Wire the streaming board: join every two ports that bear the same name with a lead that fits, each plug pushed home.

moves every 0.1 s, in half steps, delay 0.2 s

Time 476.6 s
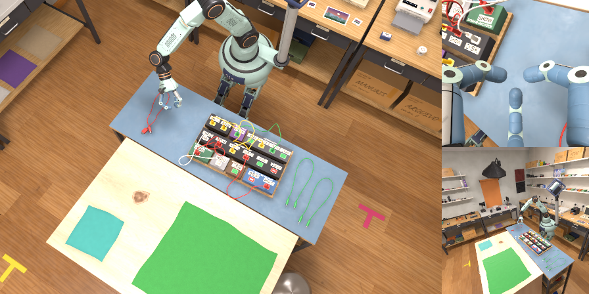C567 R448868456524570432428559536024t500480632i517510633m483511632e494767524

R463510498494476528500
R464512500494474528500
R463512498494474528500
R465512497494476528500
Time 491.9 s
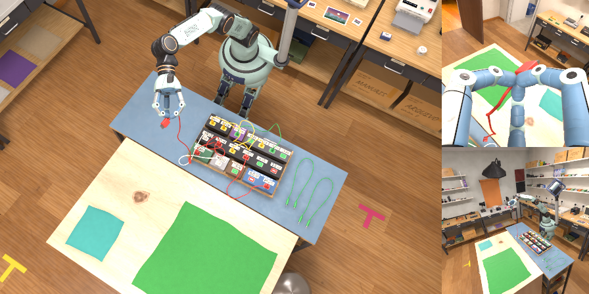C567 R461754383508530405404529501001t500493633i509505630m495507634e503772506

hold
hold
hold
hold
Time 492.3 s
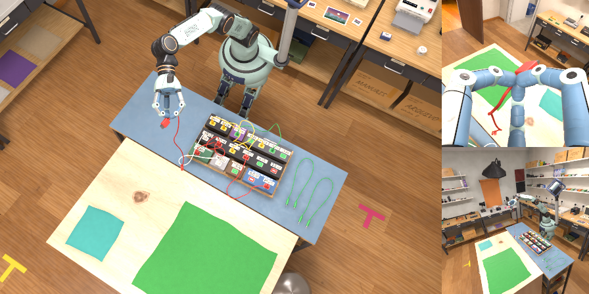C567 R461754383508530405404529501001t500493633i509505630m495507634e503772506

hold
hold
B500501500
B500503500
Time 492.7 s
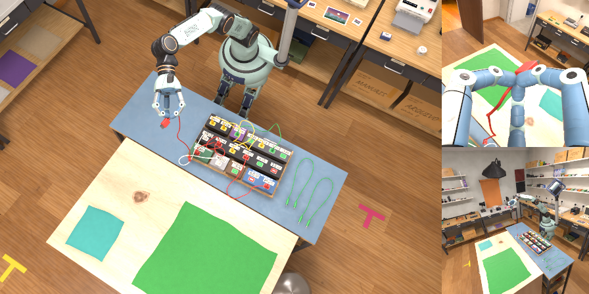C567 R461754383508530405404529501001t500493633i509505630m495507634e503772506

B500506500
B500509500
B500512500
B500515500
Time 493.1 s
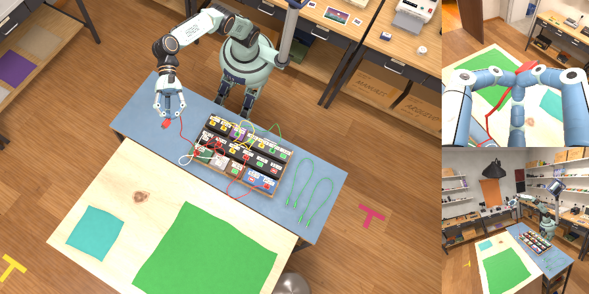C567 R462754382508529405404529501001t500493633i509505630m495507634e504772505

B500517500
B499519500
B499521500
B500523500
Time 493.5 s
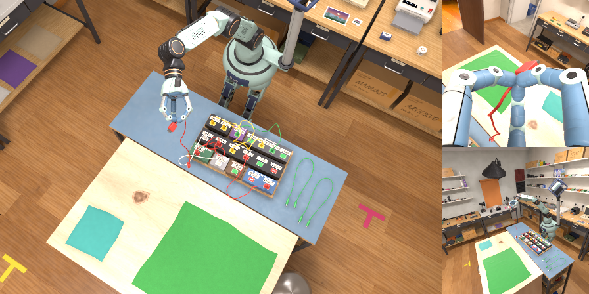C567 R468754379508530405404529501001t500493633i509505630m495507634e509772502

B500525500
B500528501
B499530501
B499532500
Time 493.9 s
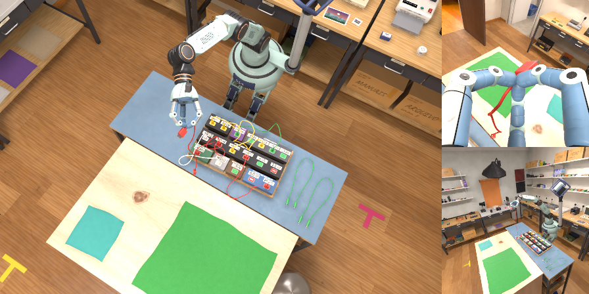C567 R477754373508530405404529501001t500493633i509505630m495507634e518772497

B500533500
B500535500
B500536500
B499537500
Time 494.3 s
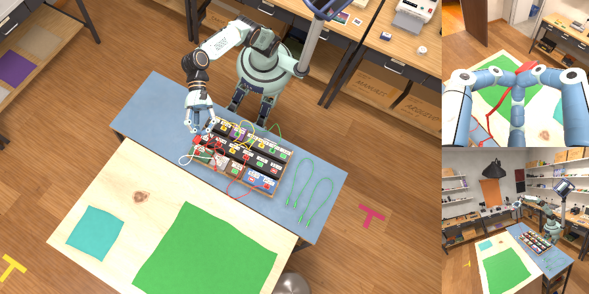C567 R489754367508529405404529500001t500493633i509505630m495507634e529772490

B499537500
B499539500
B500540500
B500540501
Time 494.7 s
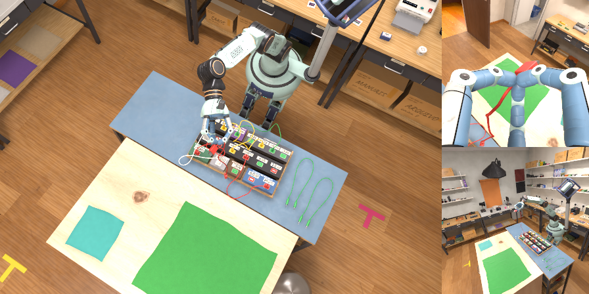C567 R503754358508529405404529500001t500493633i509505630m495507634e543772482

B500540501
B499540500
B499540500
B499540500
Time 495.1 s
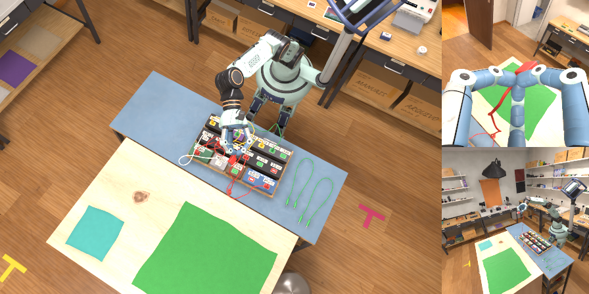C567 R518754349509530405404529500001t500493633i509505630m495507634e558772473

B500540500
B500539500
B499538501
B499537501
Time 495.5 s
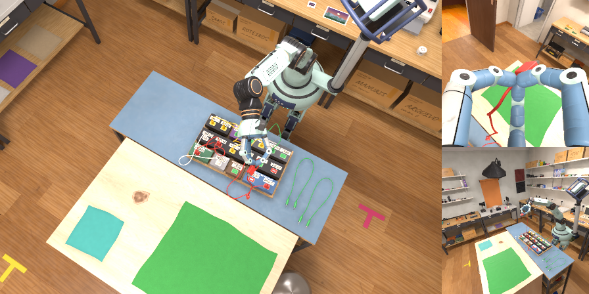C567 R532754341508530405404529500001t500493633i509505630m495507634e573772464

B500536500
B500535500
B499534500
B499532500
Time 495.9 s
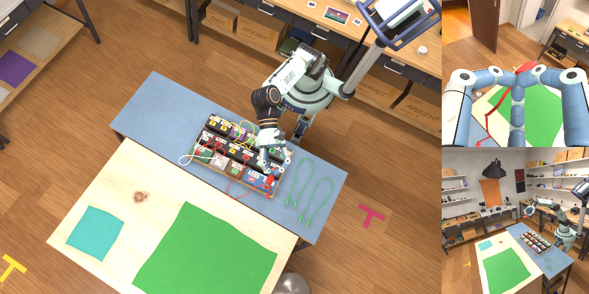C567 R548754332509530405404529500001t500493633i509505630m495507634e587772456

B500529500
B500528500
B500526500
B500524500
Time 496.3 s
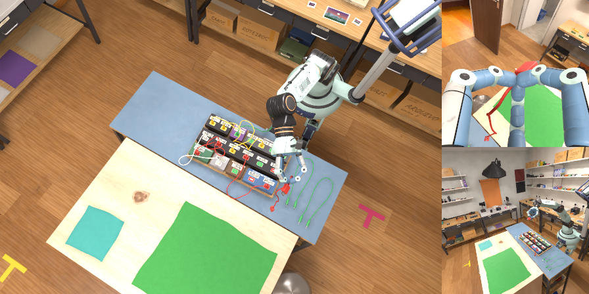C567 R558754326509529405404529500001t500493633i509505630m495507634e599772449

B500522500
B499519500
B499516500
B500514500
